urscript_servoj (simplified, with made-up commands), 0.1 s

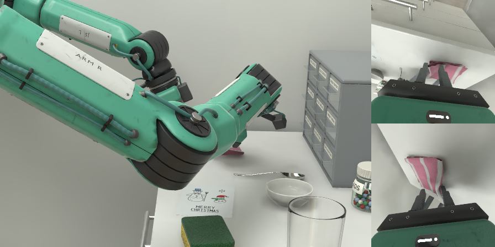R joints 49 34 -47 71 92 -70 -130, 713 -184 31, 12 70 -71, -50 -58 -65, 40. L joints 82 1 -103 68 -102 50 -150, 679 -157 37, 27 -34 -90, 68 73 -7, 29. Torso joints 625. Camera -222 -1052 440, 68 68 -28, 71 -70 2
right: servoj([0.8602, 0.5876, -0.8225, 1.2380, 1.6103, -1.2183, -2.2677])
right: rq_move(162)
left: servoj([1.4280, 0.0222, -1.7905, 1.1876, -1.7868, 0.8804, -2.6175])
left: rq_move(189)
set_torso([0.625])

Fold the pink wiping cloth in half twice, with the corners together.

left: servoj([1.4097, 0.0035, -1.7938, 1.1489, -1.7868, 0.8685, -2.6353])
